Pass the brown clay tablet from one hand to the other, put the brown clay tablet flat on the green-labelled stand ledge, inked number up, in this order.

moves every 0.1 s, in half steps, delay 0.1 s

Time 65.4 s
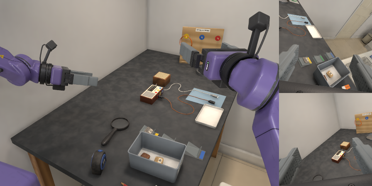C532 R539547378479507598598508520094e550588253 L464588413592529528537469412094e361519359

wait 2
L504498500497498497500
L514496503488496492500
L526492504479492487500
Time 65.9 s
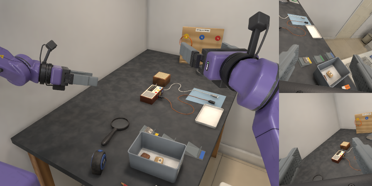C532 R539547378479507598598508520094e550588253 L464588413592529528537469412094e361519359

L537490506470486480500e516514522
L547488508461482473500e520518526
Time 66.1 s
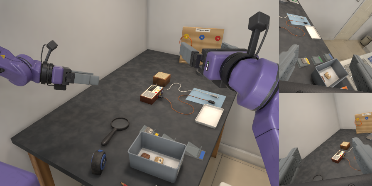C532 R539547378479507598598508520094e550588253 L466587414592528528537464414094e362520360

L557486511448476465500e523524534
L565486514437474459500e530530540
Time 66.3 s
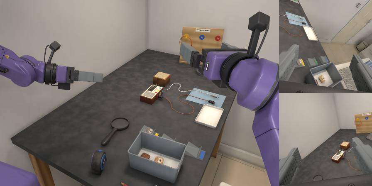C532 R539547378479507598598508520094e550588253 L470586414592524530538451421094e364522363

L571488518426468453500e534534544
L574490521417464448500e537540547
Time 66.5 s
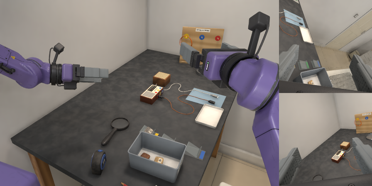C532 R539547378479507598598508520094e550588253 L474585415592521532538440430094e365523365

L575496523407460444500e541548550
L573506524395458440500e543554551
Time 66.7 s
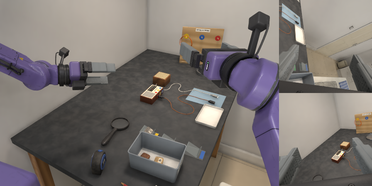C532 R539547378479507598598508520094e550588253 L479584417592516536534422447094e368526368

L570520523385454438500e545560550
L566534522376450437500e545566550
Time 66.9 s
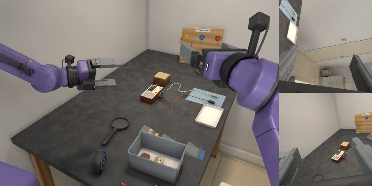C532 R539547378479507598598508520094e550588253 L485584418590512542526408472094e371529372

L559550516368446438500e545574550
L556566509361442439500e544578547
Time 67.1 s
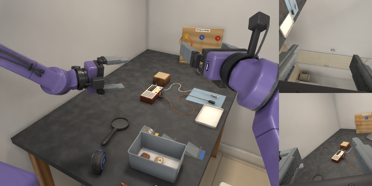C532 R539547378479507598598508520094e550588253 L490586420586512549511401505094e374534376

L550582496354440442500e545582544
L546594481350438444500e542584539
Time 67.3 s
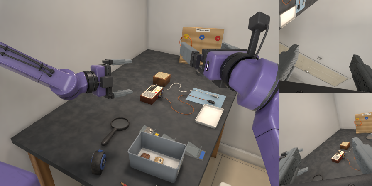C532 R539547378479507598598508520094e550588253 L495590421581518556493408539094e378540380

L543598467348436447500e543586534
L543592458346430448500e546584526
